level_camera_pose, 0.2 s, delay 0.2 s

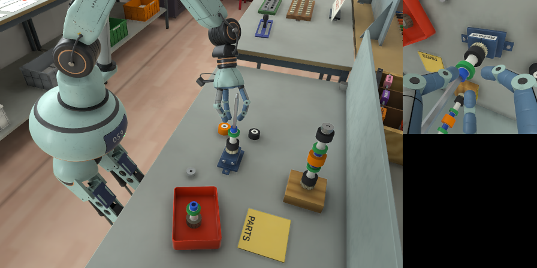R 98 588 774, 11 87 -47, 76 24 61, 35, tips 0 -25 147, 22 13 147, -22 13 147. Base. Camera 745, 1 65 76, 100 -1 0
R525647443511587453576524561035t500500500i500500500m500500500 B500500500

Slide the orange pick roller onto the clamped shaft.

R523647457506596473575514565056t500489500i509505500m491505500
